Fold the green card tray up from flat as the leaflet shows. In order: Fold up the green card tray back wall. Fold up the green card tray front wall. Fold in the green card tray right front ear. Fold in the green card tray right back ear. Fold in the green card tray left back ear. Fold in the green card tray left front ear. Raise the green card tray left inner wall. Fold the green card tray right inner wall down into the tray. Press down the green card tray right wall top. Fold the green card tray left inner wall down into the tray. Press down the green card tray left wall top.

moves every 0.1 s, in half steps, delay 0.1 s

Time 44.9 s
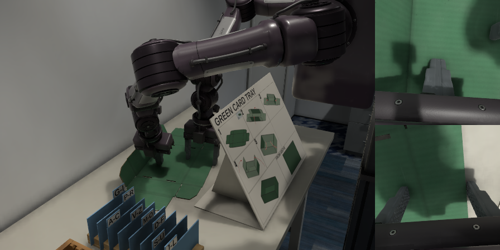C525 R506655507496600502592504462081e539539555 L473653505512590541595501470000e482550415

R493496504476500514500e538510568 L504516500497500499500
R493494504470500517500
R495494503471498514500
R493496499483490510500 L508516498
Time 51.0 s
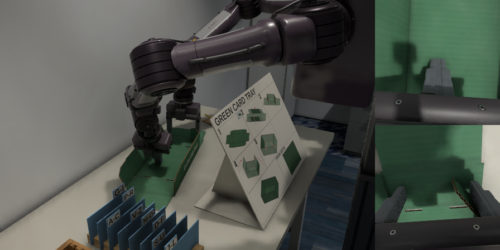C525 R491652542500600500596500472090e547538568 L472653505512590541595501470000e482550415

R485498449
R487500448
R486498446
R486498446
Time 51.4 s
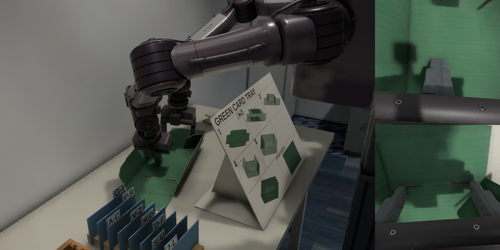C525 R487652531500600500596500473090e543540561 L472653505512590541595501470000e482550415

R489498456
R506500510e498496501
R523498570e519486542
R531498600e533484559
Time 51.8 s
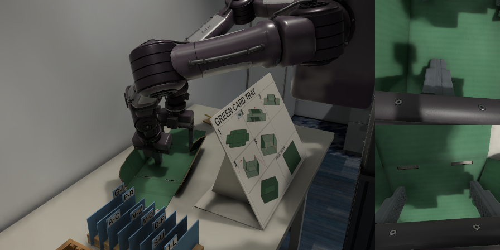C525 R486651526500600500596500472090e541541557 L472653505512590542595501470000e482550415

R528492599
R509464566
R490434531
R470424512
